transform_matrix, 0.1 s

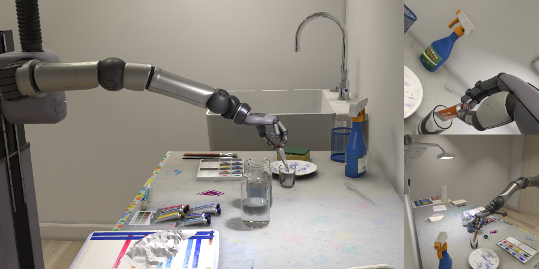R 787 -115 884, 39 2 -92, 91 -12 39, 8, tips 12 29 104, 20 50 105, 5 51 105, -8 35 48. Camera 780 -1536 1265, -14 96 -24, 99 13 -4
matrix: 0.100 0.914 0.394 0.787 0.993 -0.117 0.018 -0.115 0.062 0.389 -0.919 0.884; gripper: 0.008; thumb: 0.012 0.029 0.104; index: 0.020 0.050 0.105; middle: 0.005 0.051 0.105; ring: -0.008 0.035 0.048

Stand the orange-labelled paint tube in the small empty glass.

matrix: 0.101 0.913 0.395 0.787 0.993 -0.117 0.017 -0.116 0.062 0.390 -0.919 0.865; gripper: 0.000; thumb: 0.012 0.036 0.102; index: 0.020 0.047 0.104; middle: 0.005 0.047 0.104
